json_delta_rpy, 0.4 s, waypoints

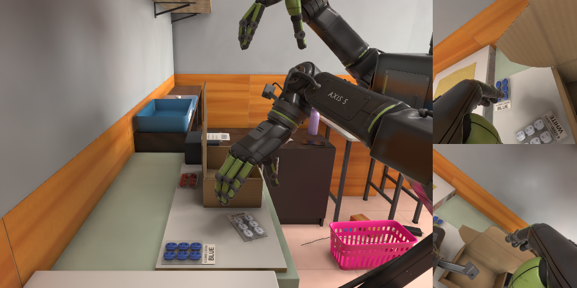R 424 51 378, 0 0 -100, 100 0 0, 96, tips 15 -12 123, 21 106 124, 4 106 125, -13 107 122, -28 104 102. L 478 179 112, -2 -1 -100, -94 -35 2, 96, tips 15 12 123, 21 -106 124, 4 -106 125, -13 -107 122, -28 -104 102. Base. Camera 548 682 384, -1 -94 -34, -100 1 1

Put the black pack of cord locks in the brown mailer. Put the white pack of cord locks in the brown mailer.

{"right": {"position": {"x": -0.1, "y": 0.2, "z": 0.6}, "rotation": {"roll": 0.1, "pitch": -0.1, "yaw": 0.0}}, "left": {"position": {"x": -0.1, "y": -4.1, "z": 1.4}, "rotation": {"roll": 0.5, "pitch": -0.9, "yaw": -0.4}}, "base": {"forward": 0.0, "left": -0.1, "turn_left": 0.0}}
